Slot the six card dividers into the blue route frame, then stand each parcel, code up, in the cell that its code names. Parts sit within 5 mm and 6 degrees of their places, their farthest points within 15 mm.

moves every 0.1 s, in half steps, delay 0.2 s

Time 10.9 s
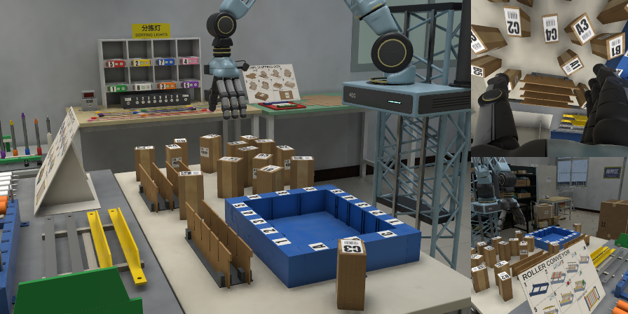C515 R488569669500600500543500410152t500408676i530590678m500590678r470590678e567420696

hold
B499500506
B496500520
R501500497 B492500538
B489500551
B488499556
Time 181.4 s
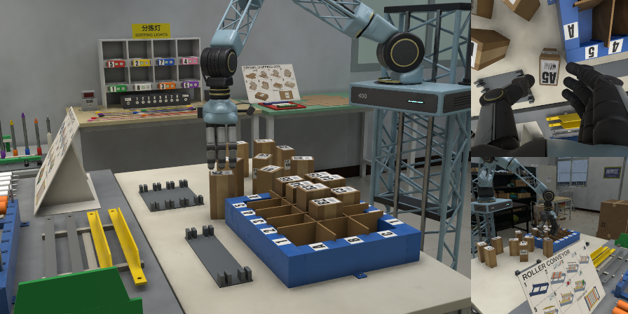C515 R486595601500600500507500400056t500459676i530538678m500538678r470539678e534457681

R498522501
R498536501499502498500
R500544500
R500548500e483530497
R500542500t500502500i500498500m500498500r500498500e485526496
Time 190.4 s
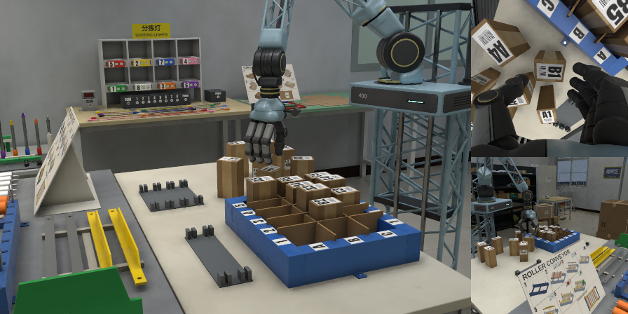C515 R524599624500600500440500420081t500447676i530551678m500551678r470551678e555433680

R500546500498502501500t500502500i500498500m500498500r500498500
R500534500t500505500i500495500m500495500r500495500
R500522500i500491500
R500510500t500505500i500495500m500495500r500495500
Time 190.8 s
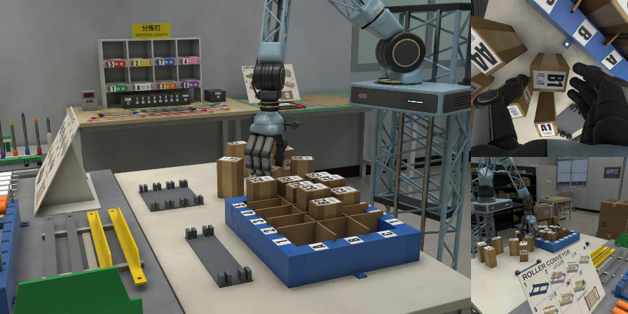C515 R524609624500600500440500420081t500447676i530551678m500551678r470551678e549439675

Rt500501500i500495500m500495500r500495500
Ri500500499m500495500r500495500
Rt500503500i500498500m500499500r500499500
R500496500t500508499i500497499m500498499r500499499
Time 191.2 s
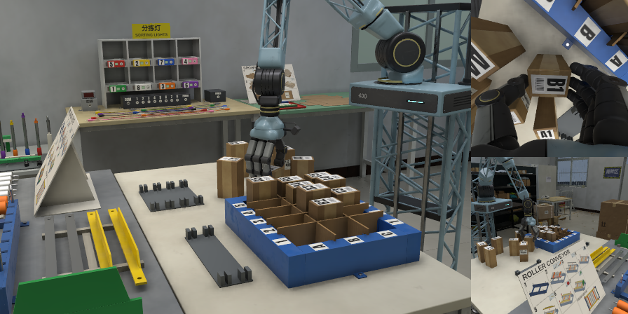C515 R524612624500600499439499421072t500450676i530545678m500545679r470545678e548440673

R500486500t500512499i500495500m500497499r500497499e504494513
R500468500m500496499e514484524
R502436499t500511499i500494500m500494500r500494500e534464537
R502406495i500493499m500493499e551448544
R506382481500502500500e565438541
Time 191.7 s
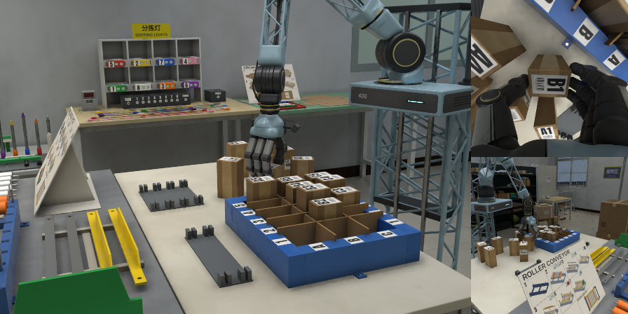C515 R524610624500600499439499421069t500452676i530544678m500545678r470545678e549439675

R513374467502506499500m500494499e572438527
R521382440502510499500e568446502
R530398416499514498500e556460479
R536426393499518498500e538476454
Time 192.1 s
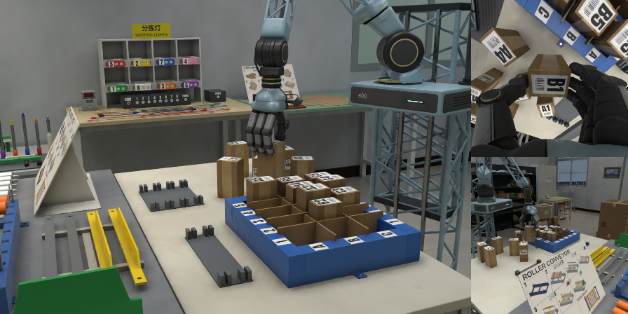C515 R525590622499600499438499421068t500453676i530544678m500544678r470544678e562427682

R540450379500520500500e520490437
R543470371500520500500
R545482370500520500500
R547490369500522500500
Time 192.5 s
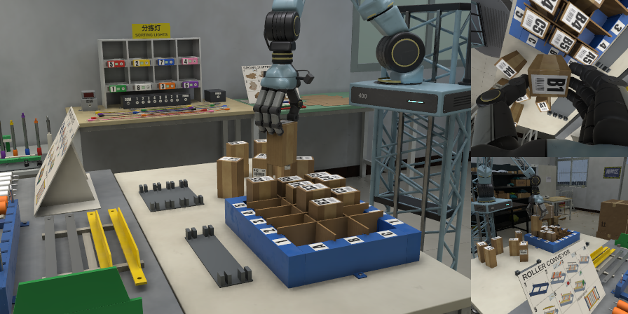C515 R531571604499600500430499428068t500453676i530544678m500544678r470544678e571420674

R547490369500522500500e494522416
R546492368500522500500
R545492370498520501500
R547494369498520501500
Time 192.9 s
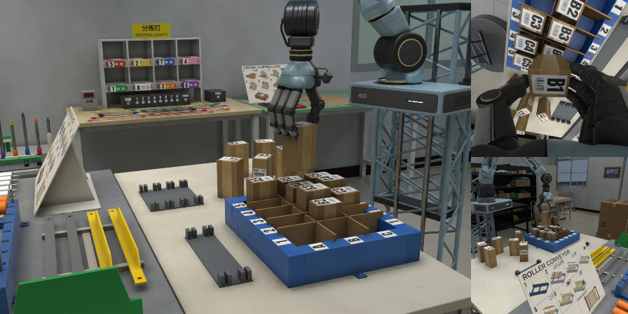C515 R542567573499600501419500442068t500453676i530544678m500544678r470544678e571423656

R547496369498522501500e503536411
R542502378500520500500
R537506390498518501500
R533512410498514501500
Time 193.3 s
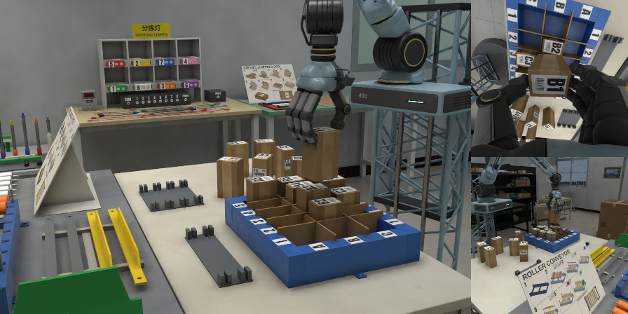C515 R550566550500600501412500453068t500453676i530544678m500544678r470544678e571430638

R527518428498512501500
R513530458
R505538479498504501500
R501534497e487518488
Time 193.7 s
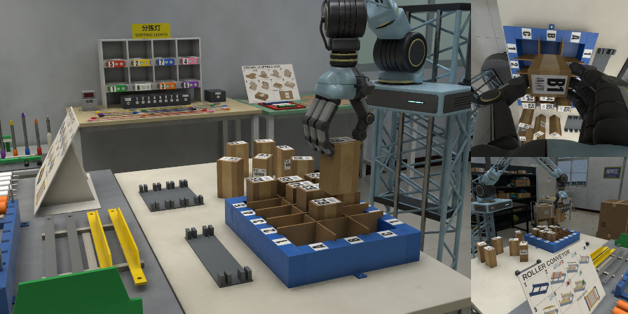C515 R558568528500600502407500464068t500453676i530544678m500544678r470544678e572437622

R500524500
hold
hold
hold
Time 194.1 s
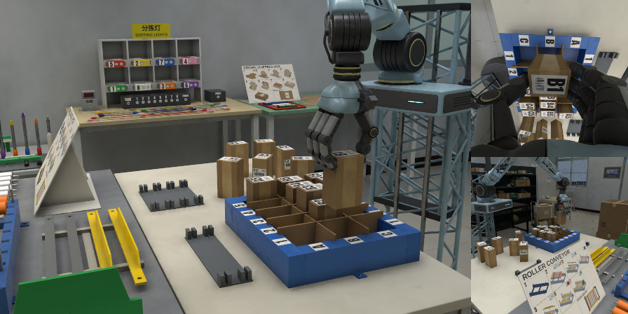C515 R559575524500600501406500467068t500453676i530544678m500544678r470544678e571441618

hold
R501512502497500499500
R501528502
R501554502496500500500
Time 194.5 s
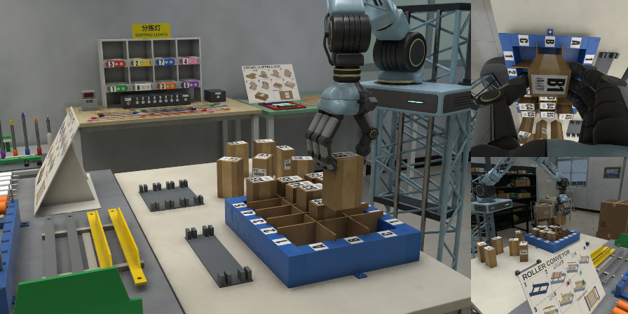C515 R559576524499600501406500467068t500453676i530544678m500544678r470544678e571442618

R500572500
R502584499497500499500
R500588500e479546468
R500580500e481544471
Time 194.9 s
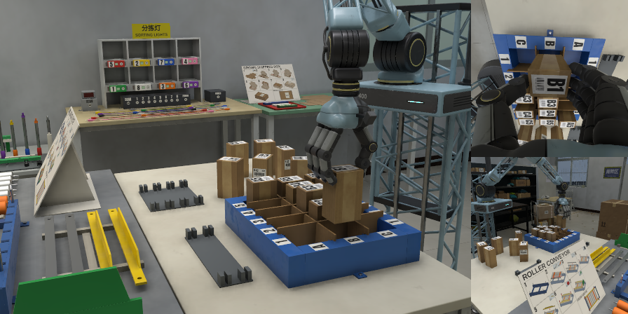C515 R559584524500600499406499467068t500453676i530544678m500544678r470544678e569445615

R499568503e487538475
R501550502e493528481
R503536501
R500524500
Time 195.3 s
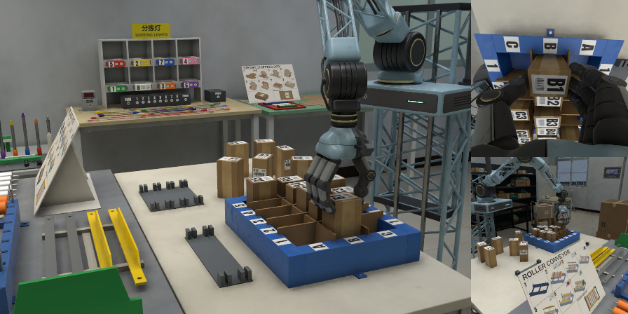C515 R559603524500600498406500467068t500453676i530544678m500544678r470544678e565455609

R500518500
hold
R500502500
hold
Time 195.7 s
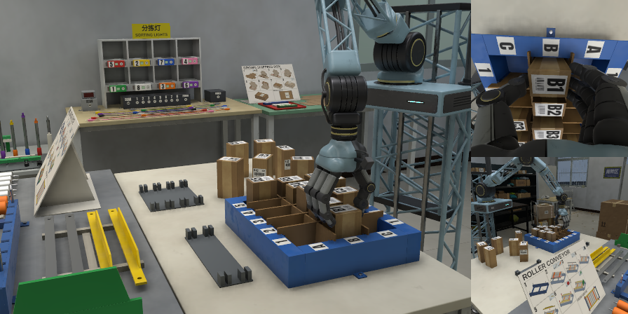C515 R559609524500600498406499467068t500453676i530544678m500544678r470544678e565458607

hold
R500500500t500508499i500495499m500496499r500496499
R500502500t500503500i500498500m500499500r500499500
Rt500499500i500501500m500501500r500501500
hold
Rt500499500i500501500m500501500r500501500
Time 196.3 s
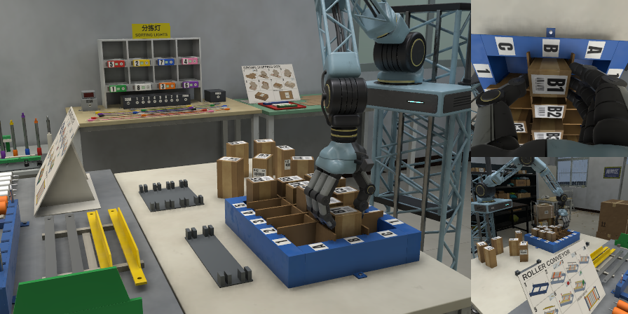C515 R559610524500600498406499467069t500452676i530544678m500545678r470544678e565458606

Rt500499500i500501500m500501500r500501500
R501498502t500498500i500501500m500501500r500502500
R501486502i500501500m500501500
R500468500t500502500i500498500m500498500r500498500
R499444503t500505500i500495500m500495500r500495500
R496426511500502500500
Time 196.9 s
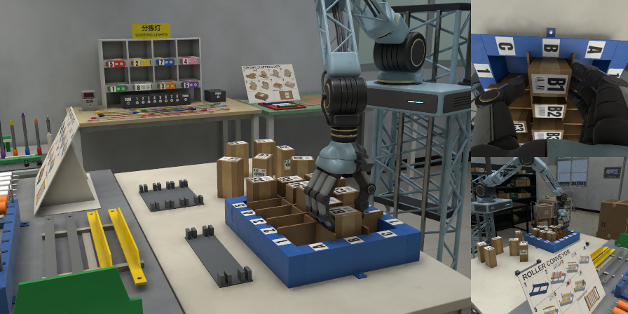C515 R559609524500600498406499467074t500450676i530547678m500547678r470547678e565458607

R489422532500506500500t500505500i500495500m500495500r500495500e505446551
R483434560502508499500t500502500i500499500m500499500r500499500
R472456592502514499500t500506499i500497499m500497499r500497499
R465476618502518499500t500503500i500499500m500499500r500499500
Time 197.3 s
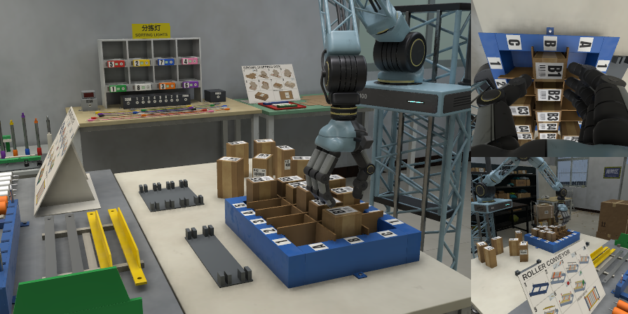C515 R559596527500600498405499469065t500454676i530542678m500543678r470542678e567449614

R462490633502520499500t500503500i500498500m500498500r500498500e498450581
R460496634502520499500t500500501i500500501m500500501r500500501e496456582
R462498633502520499500r500501500e499460579
R462496633502520499500t500499500r500501500e502462575
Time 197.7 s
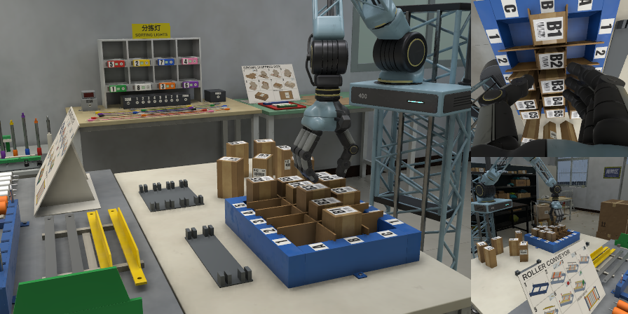C515 R552590549499600498402499480060t500458676i530540678m500541678r470540678e568437629

R462496635502522499500e504464574
R461498636502522499500
R461498636502520499500
R462498633502520499500
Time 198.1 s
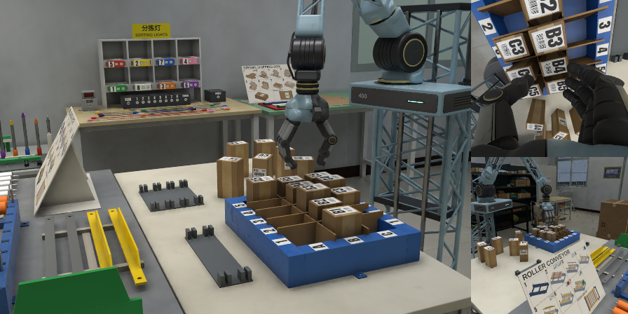C515 R544589577500600498400499494061t500457676i530540678m500541679r470541678e568429645

R462498633502520499500e505480573
R462498633502520499500e504482574
R461498636502520499500e505486573
R462498633502522499500e506488571
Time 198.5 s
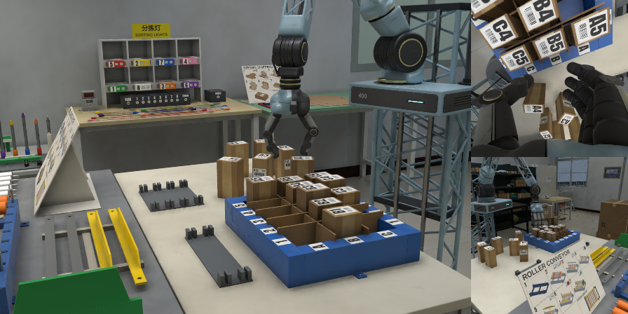C515 R536589604500600499400500509061t500457676i530540678m500541679r470541678e569423660

R462502631502522499500e504492567
R462502626503520501500e503494564
R468504614503516501500e501498555
R472506597502514499500
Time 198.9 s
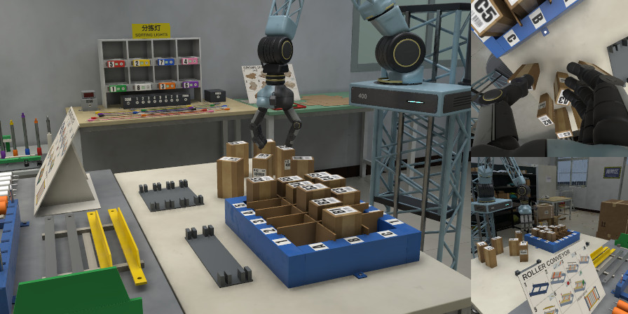C515 R528589632500600499403500524061t500457676i530540678m500541679r470541678e570421676

R479508575500512500500
R483512555501508502500
R492520533503506501500
R496528513
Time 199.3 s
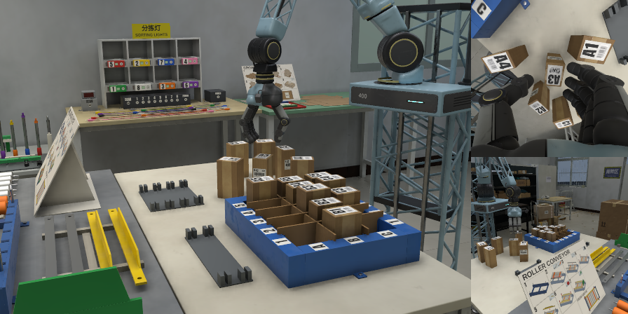C515 R522590653500600499406501534061t500457676i530540678m500541679r470541678e570421687

R497528504
R500522500
R502512499
hold
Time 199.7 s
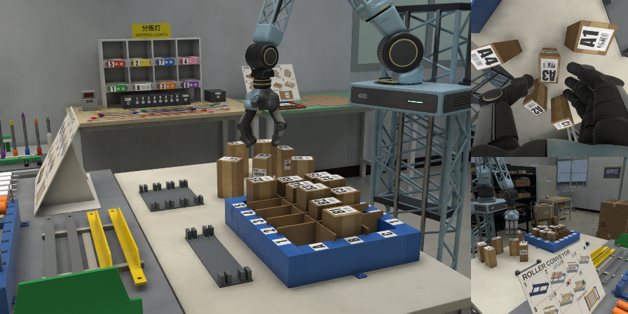C515 R520595657500600500407500537061t500457676i530540678m500541679r470541678e566424687

hold
hold
hold
R500512500498500501500
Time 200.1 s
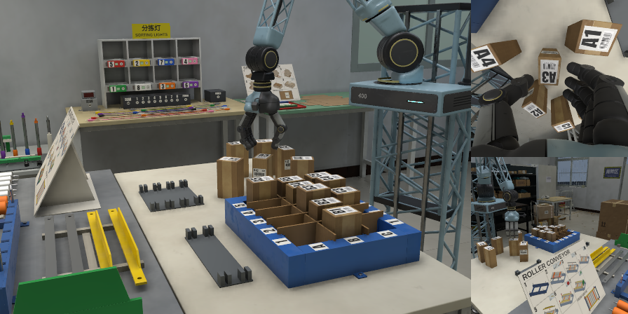C515 R520597657500600500407500537061t500457676i530540678m500541679r470541678e565425686

R501524502
R501538502
R501544502
R502546499
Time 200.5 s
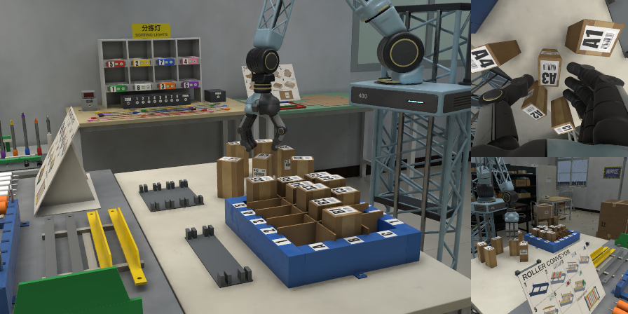C515 R520599657500600500407500537061t500457676i530540678m500541679r470541678e563426685

R501542502t500502500i500498500m500497500r500498500
R500532500t500505500i500494500m500494500r500495500
R500522500
R500510500t500505500i500494500m500494500r500495500
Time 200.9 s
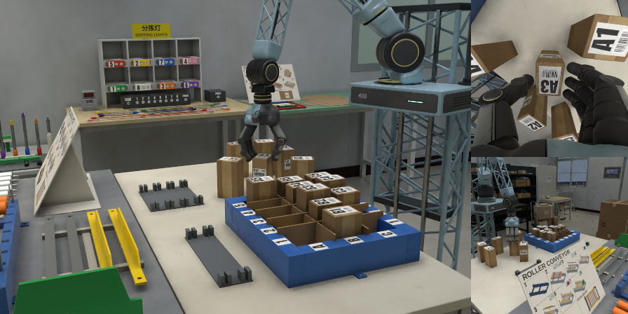C515 R521607657500600499407500537061t500457676i530540678m500541679r470541678e556431682

Rt500505500r500494500
Rt500502499i500498499m500498499r500499499
Rt500506499i500497499m500497499r500498499
R502498499t500509498i500495499m500495499r500497499
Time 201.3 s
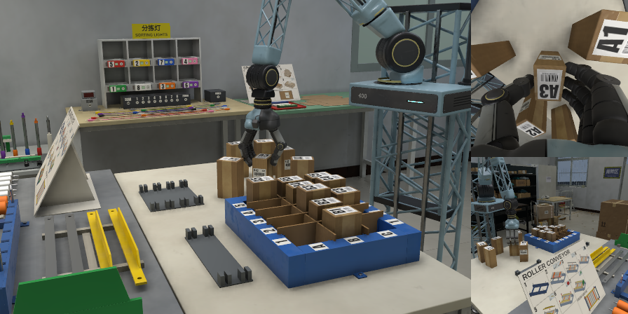C515 R520611657500600500407500537050t500461676i530535679m500535679r470536678e554433680

R502486499t500510498i500495499m500495499r500496499
R499466498t500510498i500494499m500494499r500495500
R500434496500498500500t500510498i500494499m500493499e548460538
R500404491500494500500e568446547
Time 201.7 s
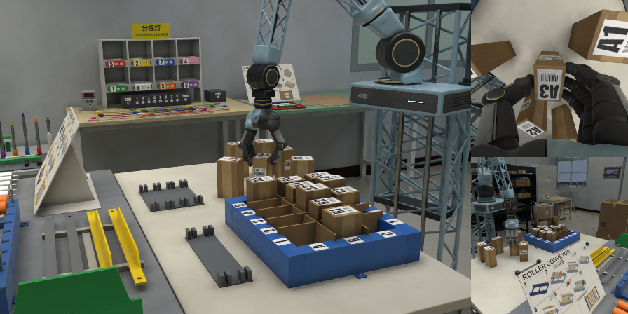C515 R521610657500600500407500537047t500463676i530534678m500534678r470534678e555433680

R500380478500486500500r500495499e585438540
R502372459499476498500e589440527
R503380434499462498500e580452512
R504392413499448498500e558466500
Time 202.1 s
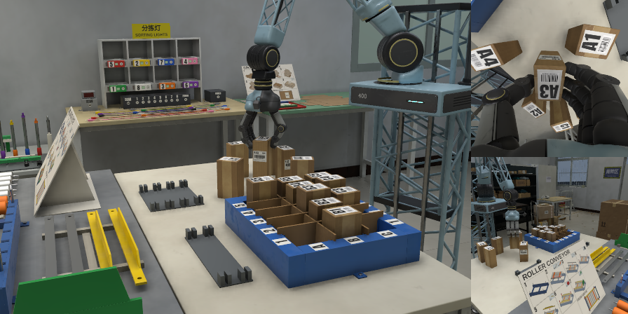C515 R521592655499600500405499532047t500463676i530533678m500533679r470534678e568422687

R502414392499436498500e529484490
R503436376499426498500e501500484
R504460364499418498500e471516479
R505478359499416498500e451526473
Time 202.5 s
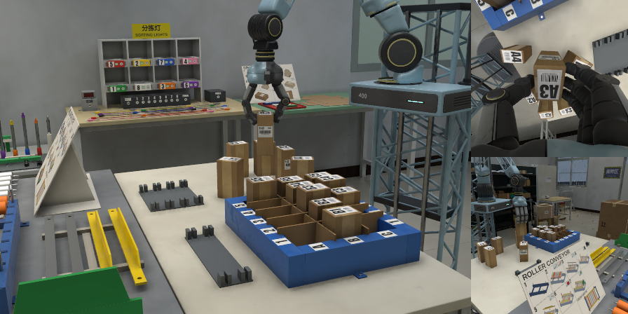C515 R521570639499600500400499499047t500463676i530533678m500533679r470534678e581414687

R505490359500416500500e437536467
R505494359500416500500e432544462
R507494358498416501500e429550457
R507496358498416501500
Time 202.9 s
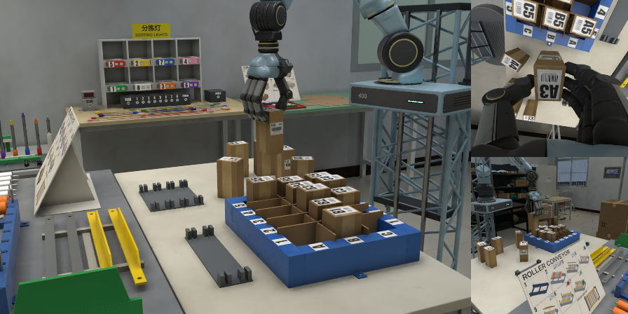C515 R523564611500600500418500443047t500463676i530533678m500533679r470534678e573419682

R505496359498416501500
R505498363500418500500
R505500375500426500500
R506502387498434501500e449562443
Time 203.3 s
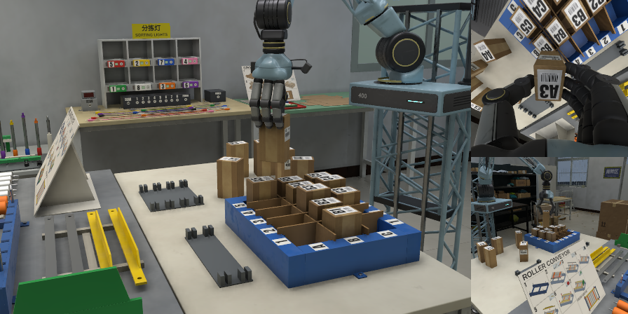C515 R524563581500600500465500406047t500463676i530533678m500533679r470534678e559430671

R505502403498442501500e460556451
R503504420498452501500
R503506438498464501500
R503510456498474501500
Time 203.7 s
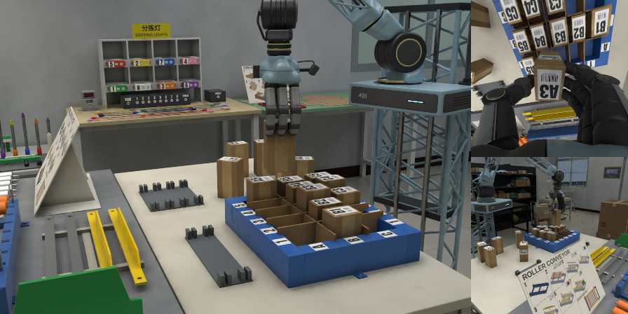C515 R525563558500600501514501401047t500463676i530533678m500533679r470534678e548443658

R501520475498484501500
R501528488498492501500
R501528497
R500520500
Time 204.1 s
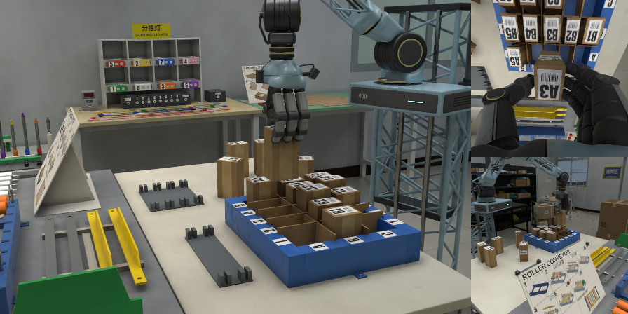C515 R525566548500600500534500406047t500463676i530533678m500533679r470534678e545449651

R501512502
hold
hold
R500498500
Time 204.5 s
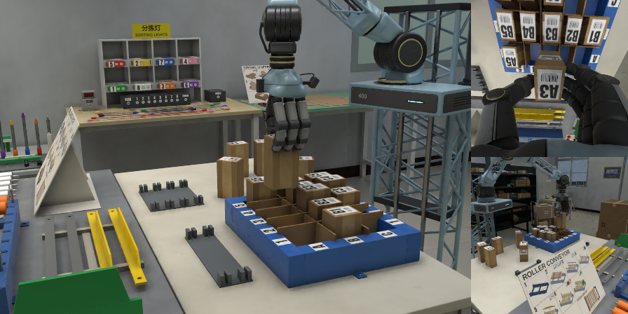C515 R525570547499600500535500406047t500463676i530533678m500533679r470534678e544451650

R500502500
R500514500499500498500
R501532502500502496500e482524500
R499560503e477536494
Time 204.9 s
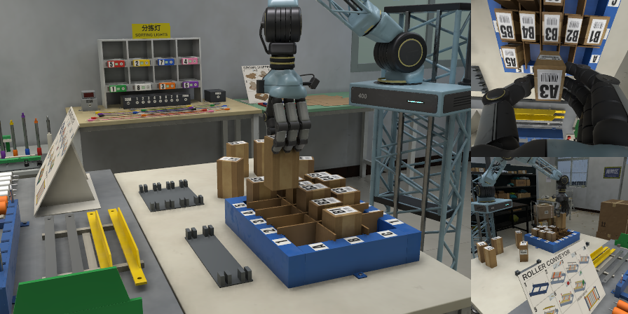C515 R526571547499600500535500406047t500463676i530533678m500533679r470534678e544451650

R499582503e475542486
R503596501
R502596499
R500590500
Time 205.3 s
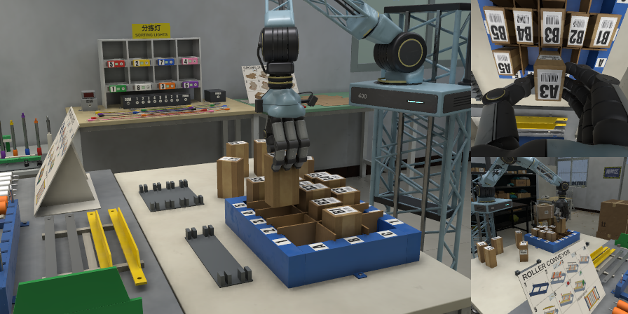C515 R526584547501600500534499406047t500463676i530533678m500533679r470534678e539458648

R500580500e480544483
R500562500e485538487
R501546502e491526491
R500530500e495516494
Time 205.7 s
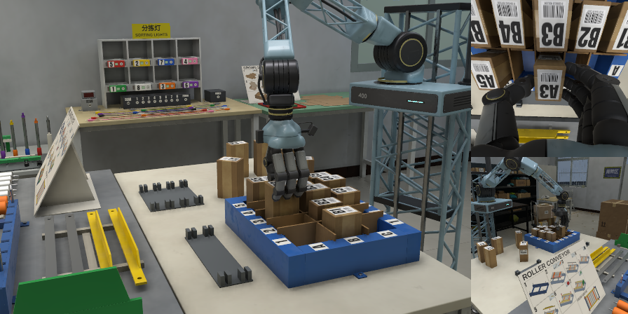C515 R526603547502600500534499406047t500463676i530533678m500533679r470534678e535467643

R501520502e496510496
R498510501e499502498
hold
hold
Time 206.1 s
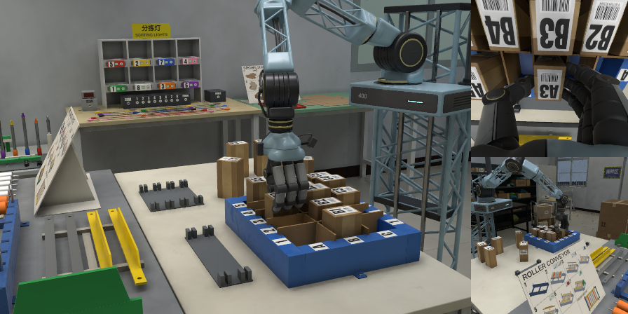C515 R526609547501600500534499406047t500463676i530533678m500533679r470534678e534472641

R500500500
Rt500507498i500496499m500496499r500497499
R500502500t500503500i500499500m500498500r500499500
Rt500499500i500501500m500501500r500501500
